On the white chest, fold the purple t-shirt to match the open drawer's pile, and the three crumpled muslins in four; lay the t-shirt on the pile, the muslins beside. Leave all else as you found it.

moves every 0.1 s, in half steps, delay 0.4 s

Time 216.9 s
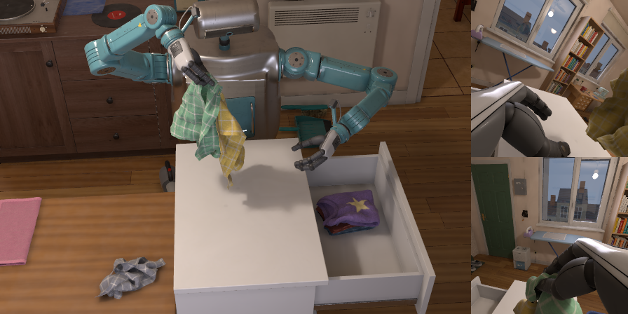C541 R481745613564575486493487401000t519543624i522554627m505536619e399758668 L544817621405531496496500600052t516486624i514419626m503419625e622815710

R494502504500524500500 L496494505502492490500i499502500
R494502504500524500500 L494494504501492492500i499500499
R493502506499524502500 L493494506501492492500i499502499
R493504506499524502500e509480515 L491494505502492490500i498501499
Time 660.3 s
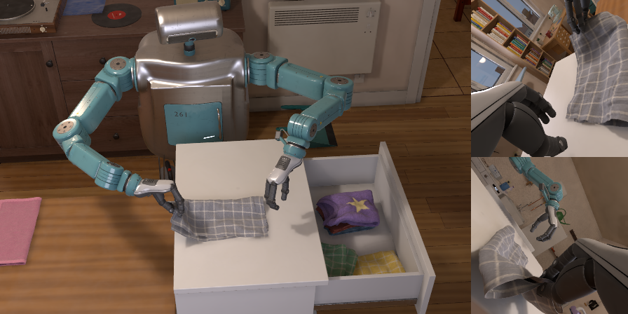C541 R457830577551581469585447500000t515538625i522550625m504547626e370815645 L529828584503598480563513576035t515478625i521428625m504428625e579797672

R536480503500500530500 L534502502496522498500
R536482503500500530500 L534502502495522498500
R540482503500500530500 L531502503494520499500
R542484503500500530500 L533504504494520499500
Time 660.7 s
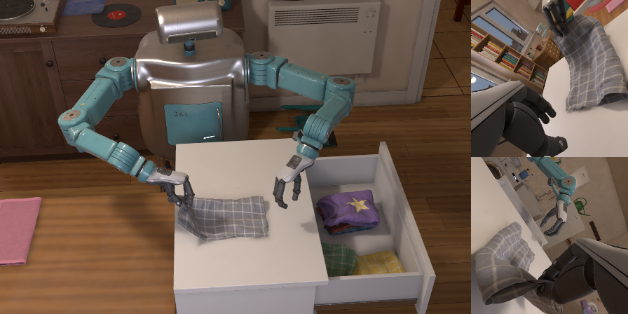C541 R463825578531590469595468500000t515538625i522550625m504547626e378802641 L536828584502597476576514563035t515478625i521428625m504428625e581799674

R545486502499500532500 L533504504494520499500
R545488502500502530500 L531504503496520500500
R540490503500502529500 L528504501496516500500
R532494501499500522500 L522504501496512498500
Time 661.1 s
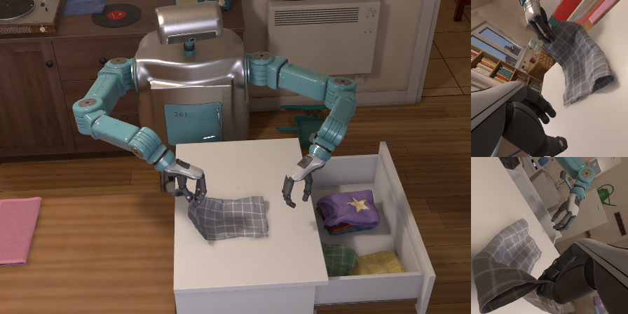C541 R470821578510595469599489501000t515538625i522550625m504547626e391790640 L543829585499596472585516550035t515478625i521428625m504428625e582800675

R521496503499500513500 L513502501498508499500
hold
L500500500
hold
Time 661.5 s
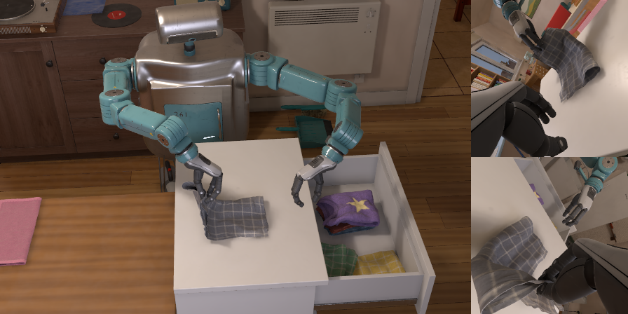C541 R478819579489595469599512500000t515538625i522550625m504547626e412784642 L549829585495595469591517537035t515478625i521428625m504428625e582802675

hold
hold
hold
hold
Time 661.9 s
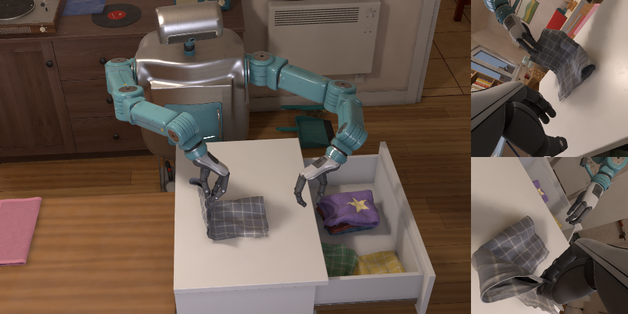C541 R480818579484594469599517500000t515538625i522550626m504547626e419783643 L551830585494595468592517534035t515478625i521428625m504428625e581803675

B500501500
R498500499 L497500501
R496500500 L496500500 B500502500
R494500499 L494500499 B500503500
R494500499 L494500499 B500503500
R494500499 L494500499 B500504500
